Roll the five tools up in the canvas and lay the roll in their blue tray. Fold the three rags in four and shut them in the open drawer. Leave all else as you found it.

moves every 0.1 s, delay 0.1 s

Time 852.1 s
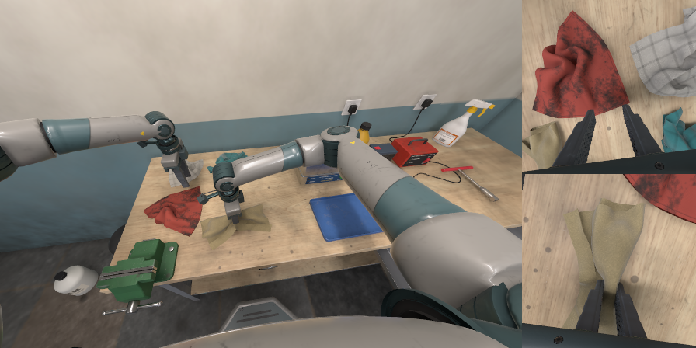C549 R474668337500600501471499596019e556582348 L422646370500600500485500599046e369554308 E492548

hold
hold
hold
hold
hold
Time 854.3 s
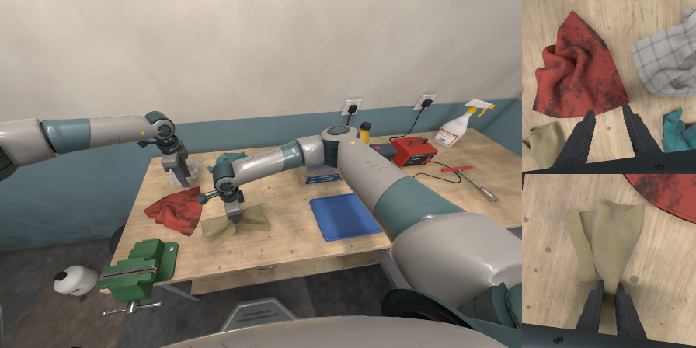C549 R474668337500600501470499596019e556582348 L422646370500600500485500599046e369554308 E492548

hold
hold
hold
hold
hold
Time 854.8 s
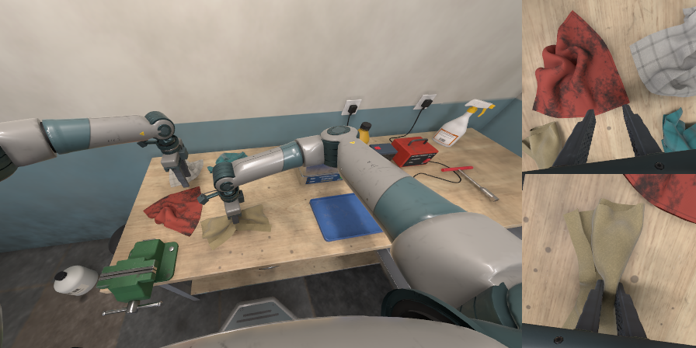C549 R474668337500600501470499596019e556582348 L422646370500600500485500599046e369554308 E492548

hold
hold
hold
hold
hold
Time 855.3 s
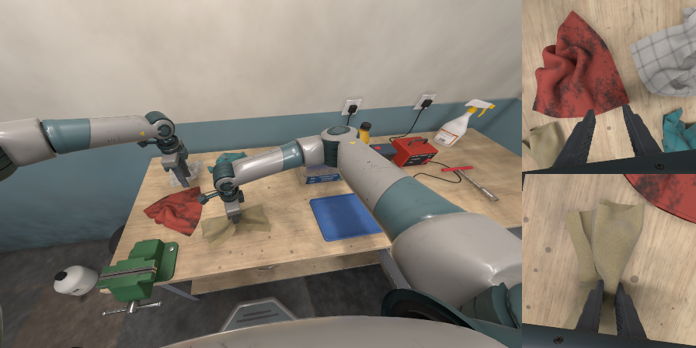C549 R474668337500600501470499596019e556582348 L422646370500600500485500599046e369554308 E492548

hold
hold
hold
hold
hold
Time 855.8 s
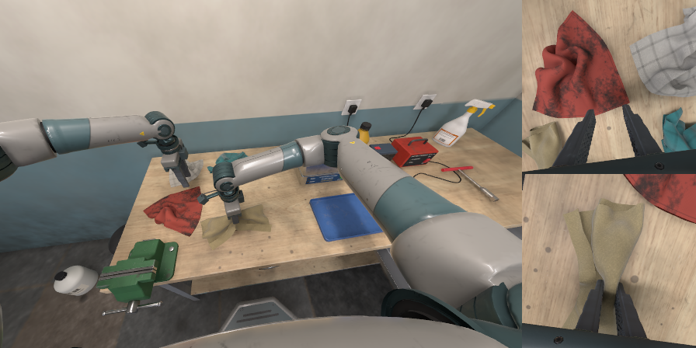C549 R474668337500600501470499596019e556582348 L422646370500600500485500599046e369554308 E492548

hold
hold
hold
hold
hold
hold
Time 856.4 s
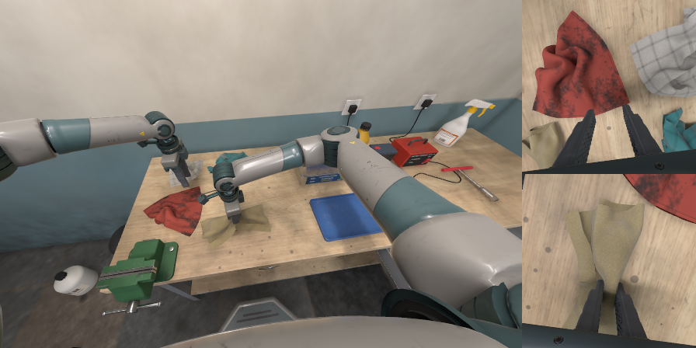C549 R474668337500600501470499596019e556582348 L422646370500600500485500599046e369554308 E492548

hold
hold
hold
hold
hold
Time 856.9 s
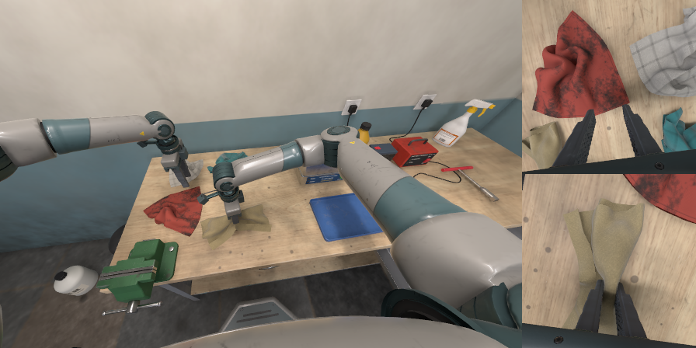C549 R474668337500600501470499596019e556582348 L422646370500600500485500599046e369554308 E492548

hold
hold
hold
R501498499
R501495499
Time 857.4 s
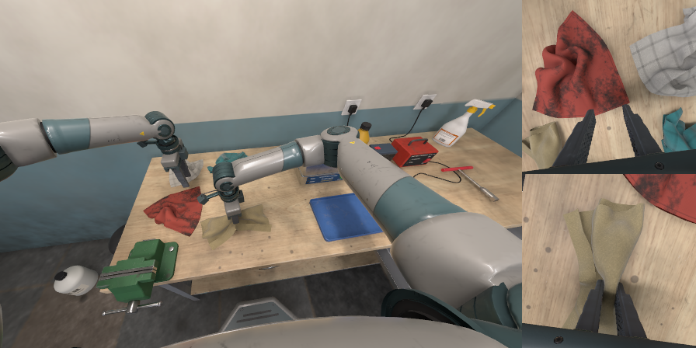C549 R474668337500600501470500596019e556582348 L422646370500600500485500599046e369554308 E492548

R501493499
R501491500
R501492500
R501492500
hold
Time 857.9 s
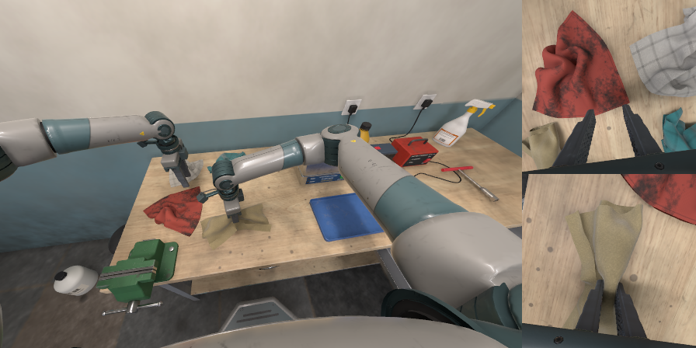C549 R474666337500600501470500596019e556581348 L422646370500600500485500599046e369554308 E492548

hold
hold
hold
hold
hold
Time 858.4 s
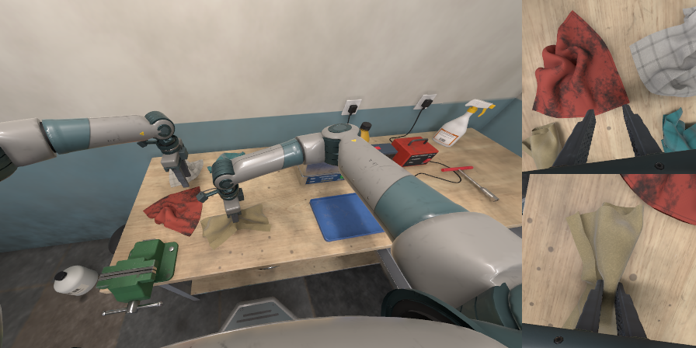C549 R474665337500600501470500596019e556581348 L422646370500600500485500599046e369554307 E492548

R501495499
R501493499
R501491499
R501490499
R501490498
R501491498
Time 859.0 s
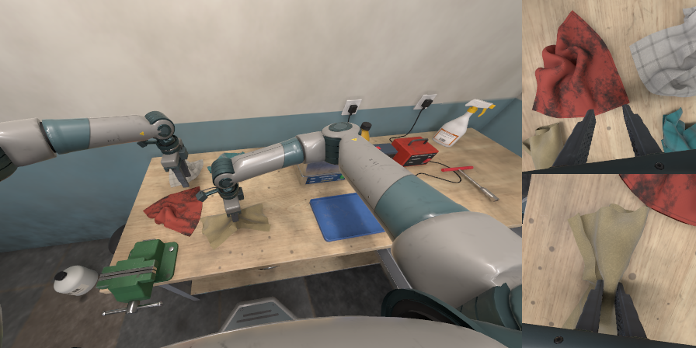C549 R474664337500600501470499596019e556580349 L422646370500600500485500599046e369554307 E492548

hold
R501493499
hold
hold
hold
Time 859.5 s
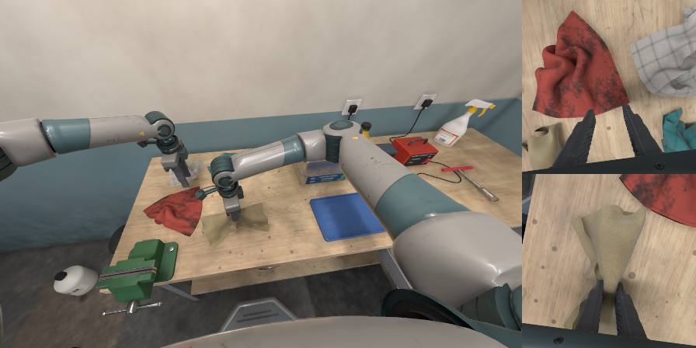C549 R474662337500600501470499596019e557578349 L422646370501600500485500599046e369554307 E492548

hold
hold
hold
hold
hold
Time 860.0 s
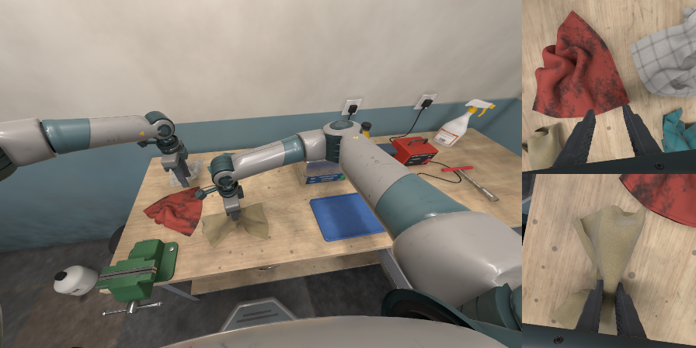C549 R474661337500600501470499596019e557578349 L422646370500600500485500599046e369554307 E492548

hold
hold
hold
hold
hold
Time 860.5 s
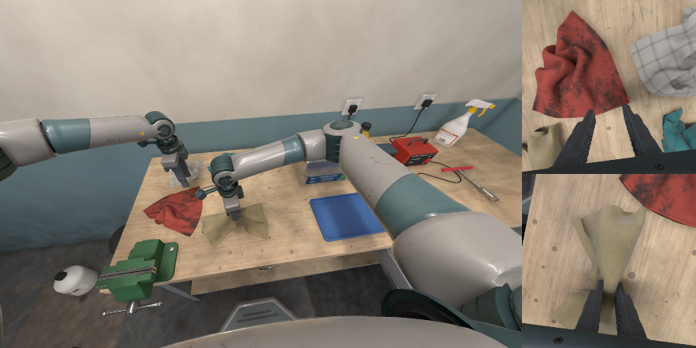C549 R474661337500600501470499596019e557578349 L422646370500600500485500599046e369554307 E492548

hold
hold
hold
hold
R502493500
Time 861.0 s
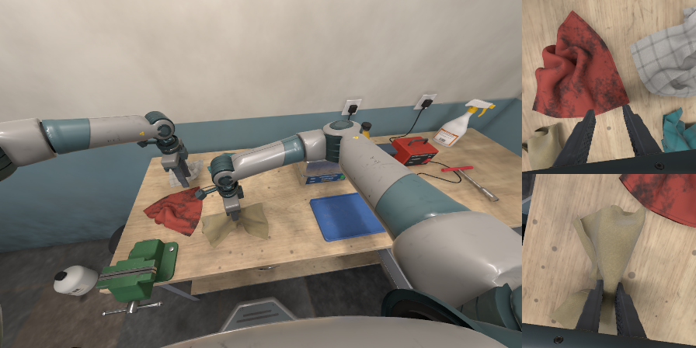C549 R474661337500600501470499596019e557578349 L422646370500600500485500599046e369554307 E492548

R504488500
R505482501
R506479501e505486503
R506476501e506484503
R507476501e506484503
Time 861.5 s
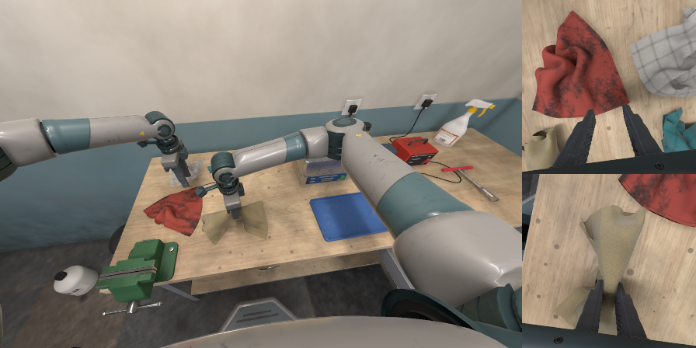C549 R475658337500600501470499596019e558576349 L422646370501600500485500599046e369554307 E492548

R508476502e507486502
R509477502e509487502
R510479502e511487502
R511482503e510490501
R515486504e515490501
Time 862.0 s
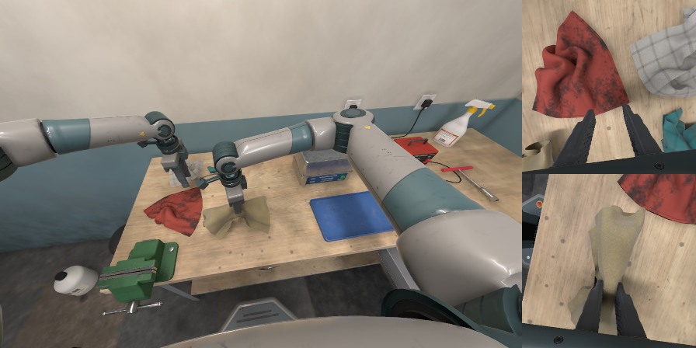C549 R478650338500600501470499596019e561570350 L422646370501600500485500599046e369554307 E492548

R519488505
R527490507500501500500
R534491509
R541491511500502500500
R546492512500502500500
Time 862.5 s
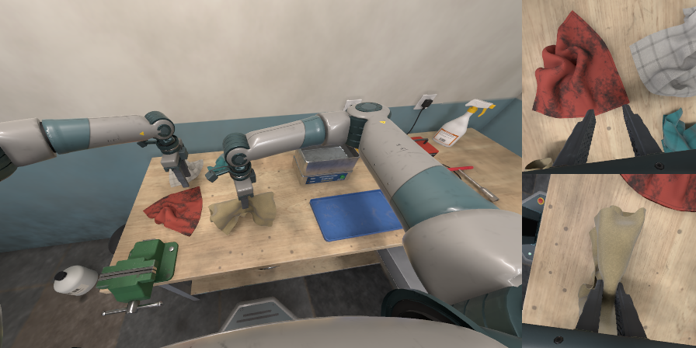C549 R486645341500600501471499596019e570566350 L422646370501600500485500599046e369554307 E492548

R550492513500502500500
R552493513500502500500
R552494513500503500500
R552496512e547493485
R551496512500502499500
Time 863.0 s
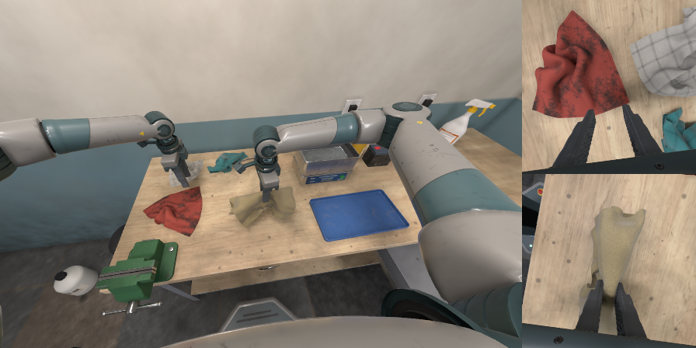C549 R506643347500600501474499597019e590565346 L422646370500600500485500599046e368554307 E492548

R550497511500502499500
R551497512500503500500
R553498512500503500500
R555498512500503500500
R556498512500503499500
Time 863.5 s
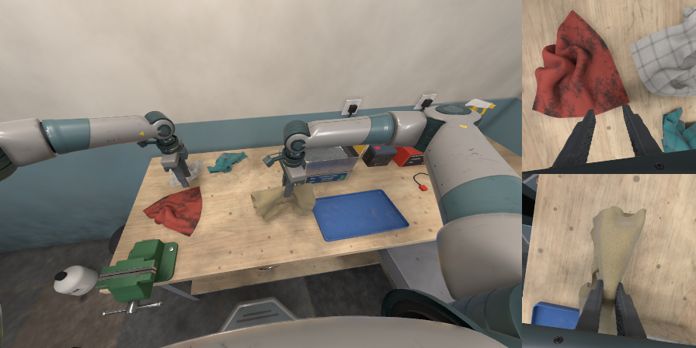C549 R527643352500600501477499597019e610563338 L422646370500600500485500599046e368554307 E492548

R556498512500503499500e541494473
R556498512e539493472
R555498512500503500500e537494471
R554497512e534496471
R551498511501503500500e529498473
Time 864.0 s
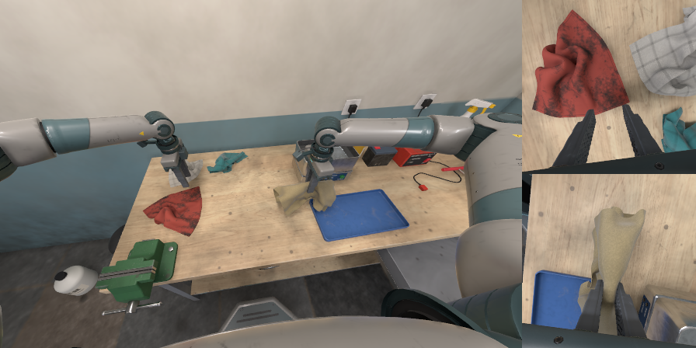C549 R550644358500600500481500598019e628561326 L422646370500600500485500599046e368554307 E492548

R549498509e525498475
R545498508e522497477
R542498507500501499500
R540498507500501500500
R539499507
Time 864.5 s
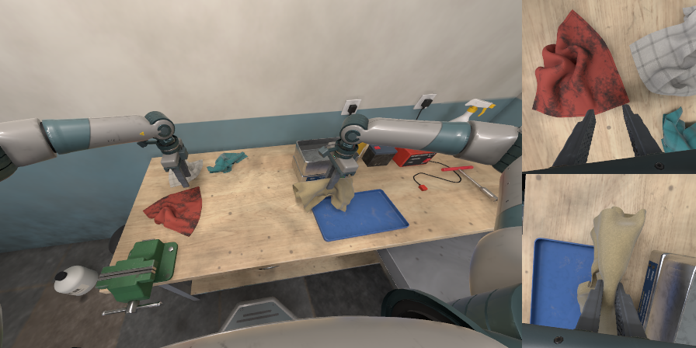C549 R570644362500600501483499599019e639560314 L422646370500600500485500599046e368554307 E492548

R539500506500501500500
R538500506
R537500505501501499500
R534500505
R531500505
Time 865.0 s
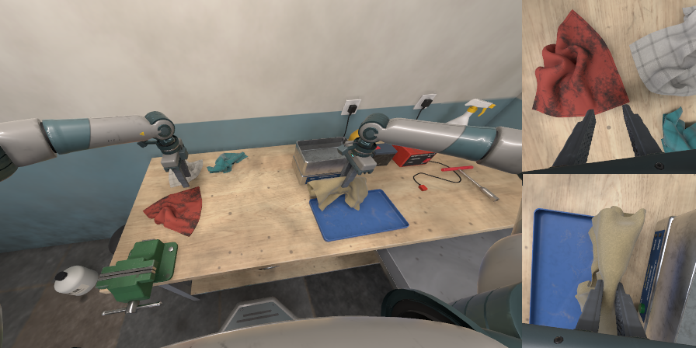C549 R585645365500600500485500599019e646560306 L422646370500600500485500599046e368554308 E492548

R527500504500501500500
R522499503
R518499502
R511498501
hold
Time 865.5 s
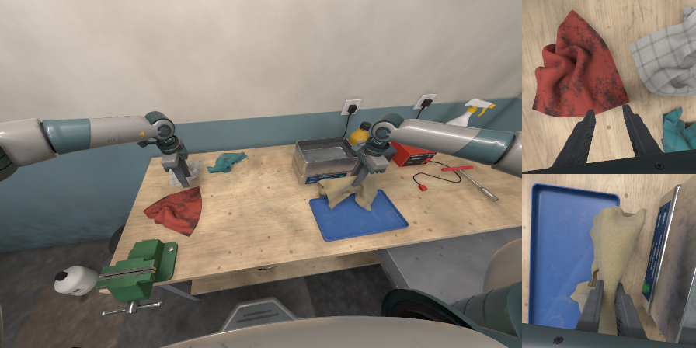C549 R598647368500600500485500599019e649560301 L422646370500600500485500599046e368554308 E492548

hold
hold
hold
hold
R498496498
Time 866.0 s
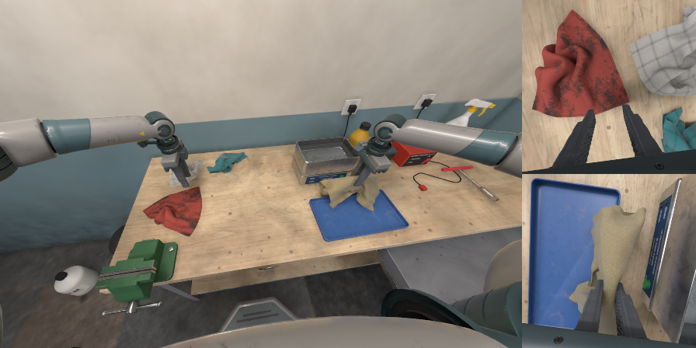C549 R600647368500600500486500599019e649560301 L422646370500600500485500599046e368554308 E492548

R497495498
R496495498
hold
hold
hold
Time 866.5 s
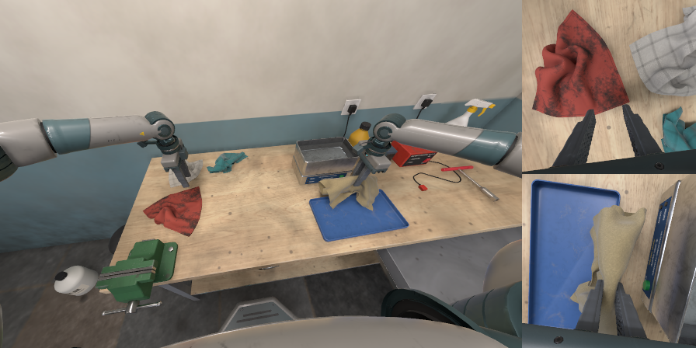C549 R599647368500600500486500599019e649560301 L422646370500600500485500599046e368554308 E492548

hold
hold
hold
hold
hold
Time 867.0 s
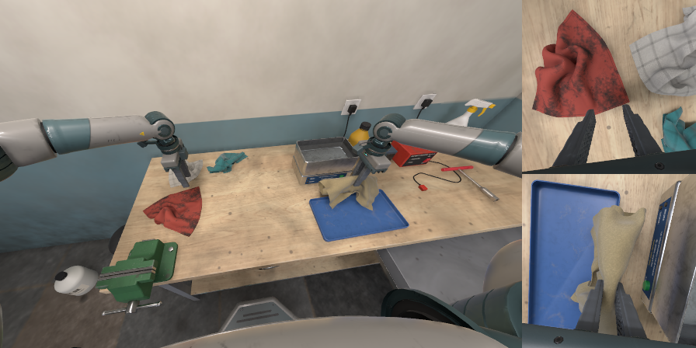C549 R599647368500600500486500599019e649560301 L422646370500600500485500599046e368554308 E492548

hold
hold
hold
hold
hold
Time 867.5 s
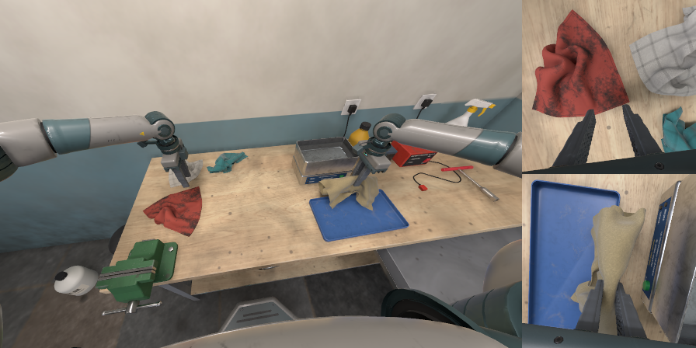C549 R599647368500600500486500599019e649560301 L422646370500600500485500599046e368554308 E492548

hold
hold
hold
hold
hold
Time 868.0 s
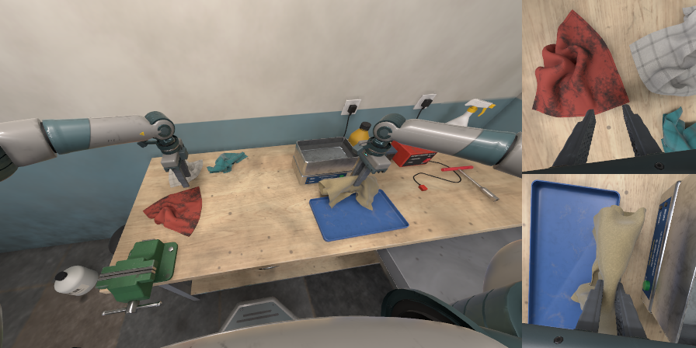C549 R599647368500600500486500599019e649560301 L422646370500600500485500599046e368554308 E492548

hold
hold
hold
hold
R499494498504500501500
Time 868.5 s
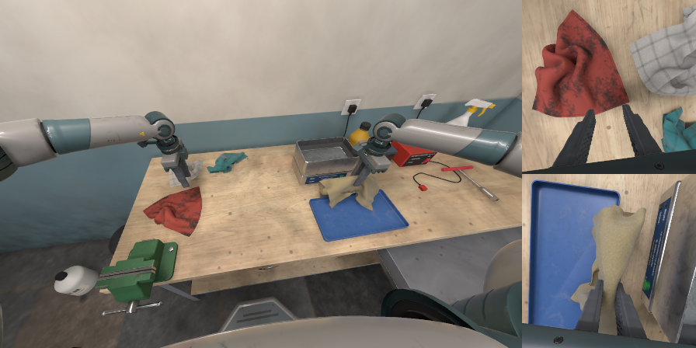C549 R599647368500600500486500599019e649560301 L422646370500600500485500599046e368554308 E492548

R499492498507500501500
R499488498512500502500
R500486498514500502500
R500485498516500503500
R499485499517500503500
